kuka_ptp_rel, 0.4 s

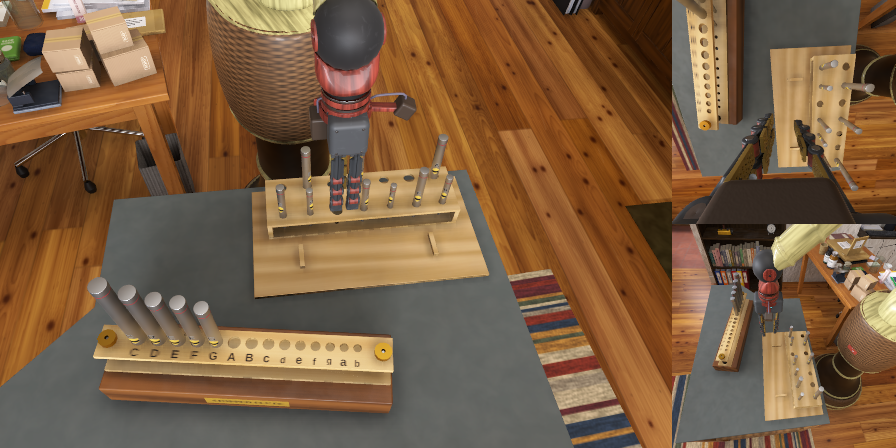R joints 20 18 29 83 1 49 94, 602 -203 272, 0 1 -100, -91 41 0, 32. Torso joints 306. Camera 1012 -478 860, -49 32 -81, 52 85 2

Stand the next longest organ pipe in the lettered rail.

PTP_REL {A1 -9.04, A2 -5.17, A3 3.49, A4 7.52, A5 0.47, A6 -5.61, A7 9.80}
